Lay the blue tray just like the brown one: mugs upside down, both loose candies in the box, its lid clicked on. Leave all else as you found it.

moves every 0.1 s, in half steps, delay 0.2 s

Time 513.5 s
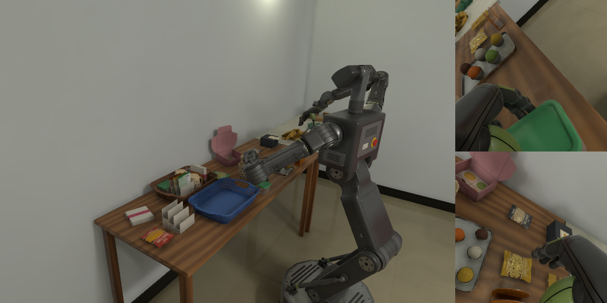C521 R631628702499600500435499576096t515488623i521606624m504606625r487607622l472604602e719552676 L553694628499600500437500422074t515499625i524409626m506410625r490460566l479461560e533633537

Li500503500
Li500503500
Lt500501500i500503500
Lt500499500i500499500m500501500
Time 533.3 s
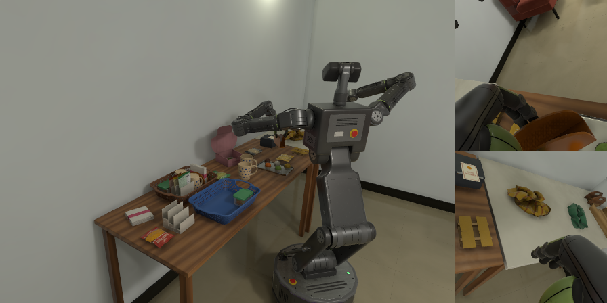C521 R689629739499600500479500598096t515488623i521606624m504606625r487607622l472604602e754552673 L588649707499600499402499479029t515476624i524432625m507431625r490458556l478458551e520617649

B465547563
B464550567
B465548565
B468544560
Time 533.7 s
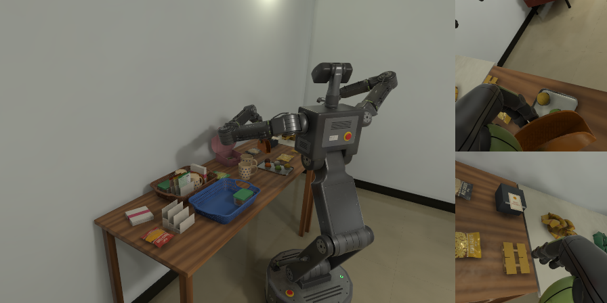C521 R651627726500600501462499593096t515488623i521606624m504606625r487607622l472604602e731552673 L557649678500600500407500462029t515476624i524432625m507431625r490458556l478458551e503617612

B473537550
B480528538
B488517523
B495508511
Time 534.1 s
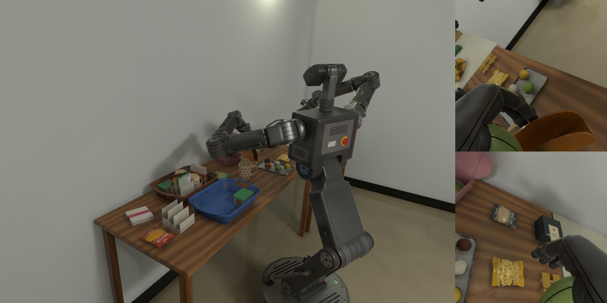C521 R618627709500600501447499585096t515488623i521606624m504606625r487607622l472604602e704552670 L534649645500600500415500447029t515476624i524432625m507431625r490458556l478458551e491617570

Lt503486497r500499500 B498509510
B497519521
B494532536
B491544549
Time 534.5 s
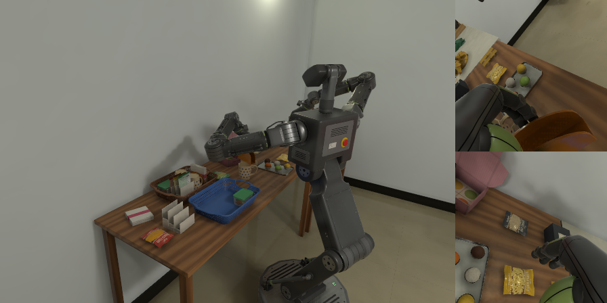C521 R610629705499600500443500582096t515488623i521606624m504606625r487607622l472604602e693552669 L529648637499600499418499443029t516476624i524432625m507431625r490457556l478458551e487617554

L487498479 B488552557
B487556562
B486557564
B487555562
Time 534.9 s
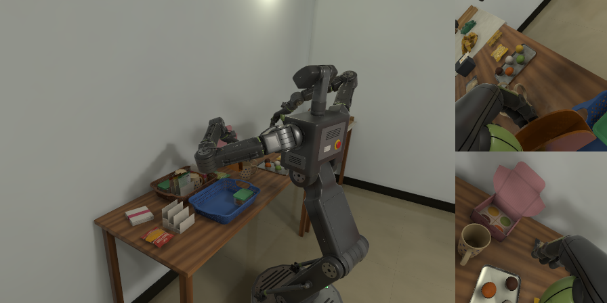C521 R577628687500600500432499573096t515488623i521606624m504606625r487607622l472604602e671551666 L507649608500600500427500432029t516476624i524432625m507431625r490457556l478458551e480616526

B488549556
B491541548
B493531536
B496520522
